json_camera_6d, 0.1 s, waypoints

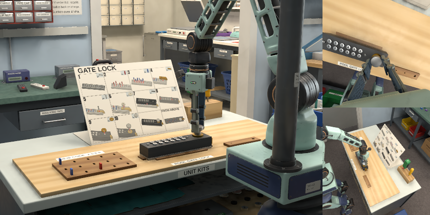R 125 58 1585, 0 97 23, 43 -20 88, 36. Base. Camera 1395, 0 -97 -23
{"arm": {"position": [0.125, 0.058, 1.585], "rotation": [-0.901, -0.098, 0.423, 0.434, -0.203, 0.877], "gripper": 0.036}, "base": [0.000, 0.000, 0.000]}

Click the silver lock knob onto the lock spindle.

{"arm": {"position": [0.125, 0.057, 1.586], "rotation": [-0.900, -0.097, 0.425, 0.436, -0.203, 0.877], "gripper": 0.056}, "base": [0.000, 0.001, 0.000]}
